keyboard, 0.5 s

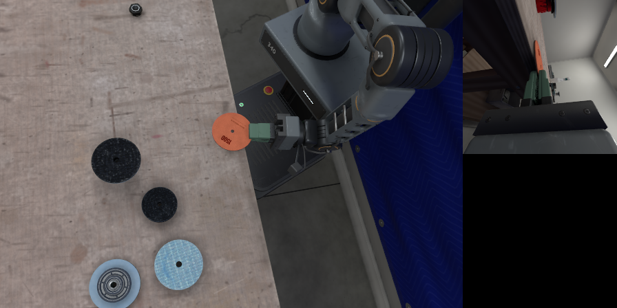R 163 796 337, -100 3 0, -3 -100 0, 2. Camera 799, 13 94 33, 99 -14 0

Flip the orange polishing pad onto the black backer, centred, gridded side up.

> a12 r43 s5 k7 x2
